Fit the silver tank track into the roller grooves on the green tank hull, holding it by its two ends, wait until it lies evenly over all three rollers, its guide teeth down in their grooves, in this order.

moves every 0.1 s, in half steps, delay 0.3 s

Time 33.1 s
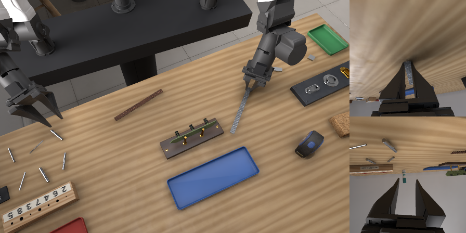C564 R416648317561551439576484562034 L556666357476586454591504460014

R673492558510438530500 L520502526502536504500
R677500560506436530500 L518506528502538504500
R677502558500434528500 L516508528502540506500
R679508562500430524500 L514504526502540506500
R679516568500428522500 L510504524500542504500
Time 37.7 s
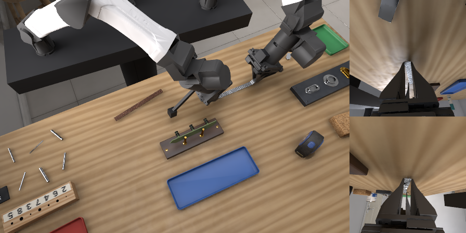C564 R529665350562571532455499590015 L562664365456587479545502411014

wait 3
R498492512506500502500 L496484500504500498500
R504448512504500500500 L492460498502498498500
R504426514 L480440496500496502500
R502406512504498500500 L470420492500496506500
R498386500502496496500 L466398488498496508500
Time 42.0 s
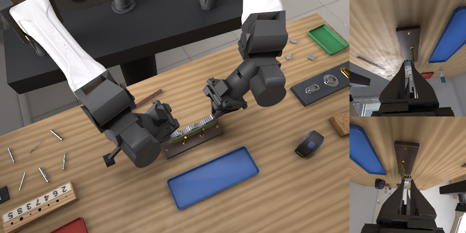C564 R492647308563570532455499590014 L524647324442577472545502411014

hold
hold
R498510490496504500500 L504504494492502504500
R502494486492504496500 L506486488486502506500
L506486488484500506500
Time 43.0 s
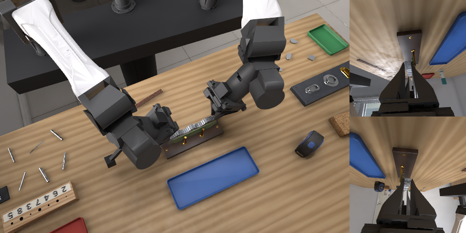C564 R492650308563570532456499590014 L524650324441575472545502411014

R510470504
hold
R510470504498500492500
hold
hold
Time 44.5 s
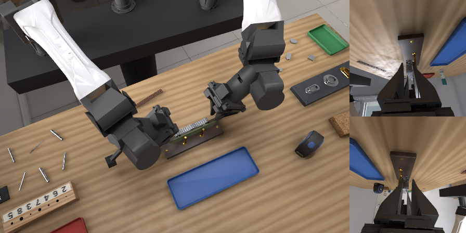C564 R492653309563570533455498589019 L524652325439574471545502411019

R458458481490498508500 L546464525500502486500
R430452485490496514500 L563448541504502482500
R408446489490496520500 L577432555506502478500
R402430489488498518500 L577414557504500476500
R408418495488498516500 L565404553500500476500
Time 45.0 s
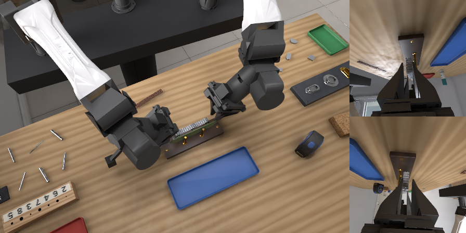C564 R491653309563570533455498589019 L524652325439574471545502411019

R426422501488498512500 L547408543
R446434507 L532420530496502484500
R462454508 L522442518
R474474508496498506500 L518460510
hold
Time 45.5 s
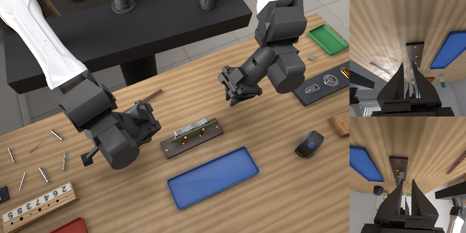C564 R478645306557577530456498590019 L535644334447581475546502411019

hold
R500500500500500500500 L514472500494500494500
hold
hold
hold
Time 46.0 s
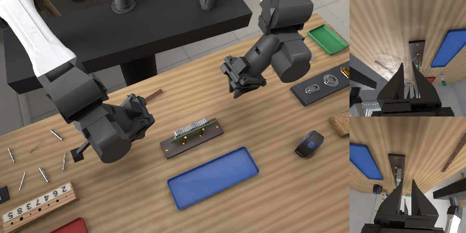C564 R475641307555578529455498589019 L536640336449583476545502411019

R500498500500500500540 L512472496492500494540
R500498498500500500540 L512472496492500494540
R500498498500500500531 L512472496492500494540
L512472496492500494520
hold
hold
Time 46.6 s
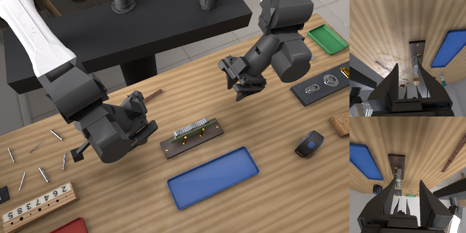C564 R475641307555578529455498589051 L537640337449583476545502411040

hold
hold
hold
hold
hold
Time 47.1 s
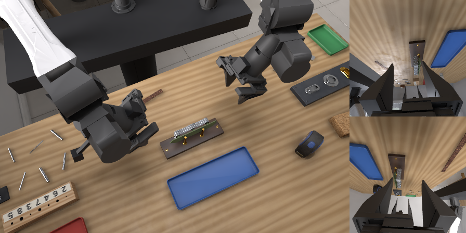C564 R475641307555578529455498589060 L537640337449583476545502411060

hold
hold
hold
hold
hold
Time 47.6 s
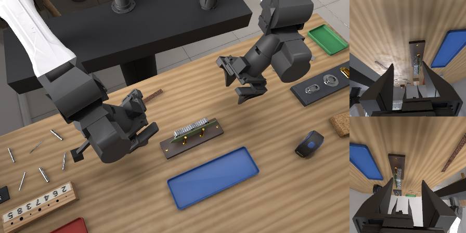C564 R475641307555578529455498589060 L537640337449583476545502411060

hold
hold
hold
hold
hold
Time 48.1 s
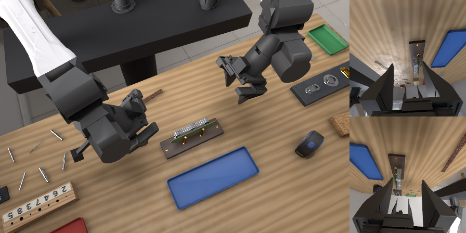C564 R475641307555578529455498589060 L537640337449583476545502411060

hold
hold
hold
hold
hold
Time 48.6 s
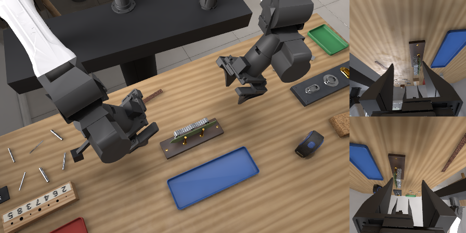C564 R475641307555578529455498589060 L537640337449583476545502411060

done
